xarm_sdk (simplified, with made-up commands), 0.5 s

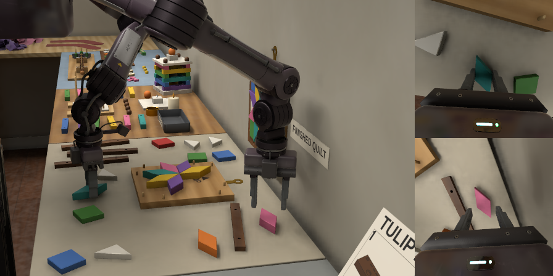R 541 -260 58, 1 0 -100, 93 -38 0, 54. L 158 -21 21, 0 0 -100, 14 -99 0, 37. Base. Camera 151 -1359 600, 21 92 -32, 98 -22 1
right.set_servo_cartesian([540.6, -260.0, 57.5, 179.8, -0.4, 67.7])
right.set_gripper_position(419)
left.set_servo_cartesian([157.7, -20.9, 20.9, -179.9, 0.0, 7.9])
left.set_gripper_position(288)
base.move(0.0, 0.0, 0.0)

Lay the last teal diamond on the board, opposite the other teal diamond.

right.set_servo_cartesian([540.6, -260.0, 57.6, 179.8, -0.4, 67.7])
left.set_servo_cartesian([192.1, -22.6, 67.1, -180.0, 0.0, 0.1])
left.set_gripper_position(242)
base.move(-0.1, 0.0, 0.0)
